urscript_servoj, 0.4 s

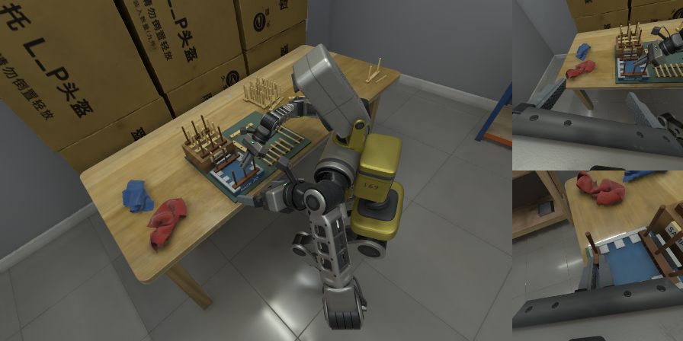R joints 72 18 -65 114 -122 72 29, 421 99 133, 37 63 -68, 87 -50 0, 7. L joints 113 117 -31 136 -53 91 0, 205 335 347, 85 -16 -50, -37 -86 -36, 110. Torso joints 240. Base. Camera -46 695 912, 38 -56 -74, -89 -43 -13
servoj([1.2584, 0.3192, -1.1411, 1.9932, -2.1221, 1.2605, 0.5016]) # right
rq_move(238) # right
servoj([1.9770, 2.0400, -0.5432, 2.3810, -0.9229, 1.5821, -0.0060]) # left
rq_move(0) # left
set_torso([0.240])
set_base([0.000, 0.000, 0.0000])

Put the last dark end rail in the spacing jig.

servoj([1.2568, 0.3215, -1.1414, 1.9939, -2.1227, 1.2587, 0.4994]) # right
rq_move(177) # right
set_base([0.000, 0.000, 0.0001])
